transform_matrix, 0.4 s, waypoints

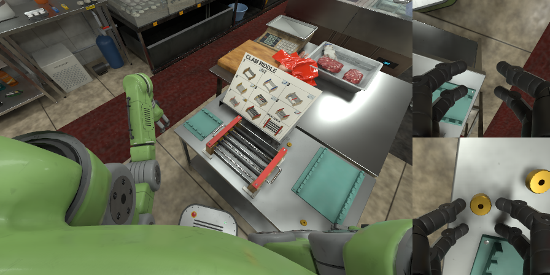R 183 -562 8, 0 0 -100, 29 96 0, 36, tips 19 -26 146, 18 26 147, -18 25 146, -18 -25 147. L 455 337 173, 3 -1 -100, 24 97 0, 35, tips 18 26 147, 18 -25 146, -18 -26 147, -18 26 147. Base. Head 13 60. Camera 97 15 787, 49 11 -87, 23 -97 0
right matrix: -0.957 0.289 0.001 0.183 0.289 0.957 0.002 -0.562 -0.001 0.002 -1.000 0.008; gripper: 0.036; thumb: 0.019 -0.026 0.146; index: 0.018 0.026 0.147; middle: -0.018 0.025 0.146; ring: -0.018 -0.025 0.147
left matrix: -0.970 0.240 0.025 0.455 0.240 0.971 -0.006 0.337 -0.026 0.000 -1.000 0.173; gripper: 0.035; thumb: 0.018 0.026 0.147; index: 0.018 -0.025 0.146; middle: -0.018 -0.026 0.147; ring: -0.018 0.026 0.147
base: 0.000 0.000 0.000
head: 0.228 1.045

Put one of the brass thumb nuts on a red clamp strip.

right gripper: 0.022; thumb: 0.019 -0.020 0.147; index: 0.018 0.020 0.147; middle: -0.018 0.020 0.146; ring: -0.018 -0.020 0.147
left matrix: -0.970 0.240 0.025 0.455 0.240 0.971 -0.007 0.337 -0.026 -0.001 -1.000 0.173; thumb: 0.018 0.025 0.147; index: 0.018 -0.026 0.146
head: 0.226 1.042
